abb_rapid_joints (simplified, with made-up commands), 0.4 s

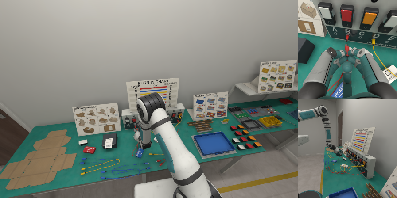R joints -21 55 121 10 -48 144, 605 177 133, 77 16 -62, -38 -67 -64, 14, tips 0 -17 147, 16 -5 147, 6 6 142, 12 -17 93, -7 -4 143. Torso joints 834. Base. Camera 26 175 1010, 76 -12 -64, -16 -99 0
MoveAbsJ [-21.1,54.9,121.4,9.8,-48.0,143.7], v10, fine, tool0;
g_MoveTo 14.5;
Set_thumb [0.0,-16.5,146.6];
Set_index [15.7,-5.3,146.9];
Set_middle [6.2,5.6,142.4];
Set_ring [12.2,-16.9,93.1];
Set_little [-7.3,-4.3,142.8];
Set_torso [833.6];
Set_base [0.0,0.0,0.0];

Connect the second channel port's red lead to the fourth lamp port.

MoveAbsJ [-14.4,53.0,120.2,15.5,-44.5,142.0], v300, fine, tool0;
g_MoveTo 11.0;
Set_thumb [0.0,-16.4,146.2];
Set_index [16.3,-4.9,146.8];
Set_middle [-2.6,-2.3,135.2];
Set_ring [12.7,-17.4,93.4];
Set_little [3.6,2.0,134.8];
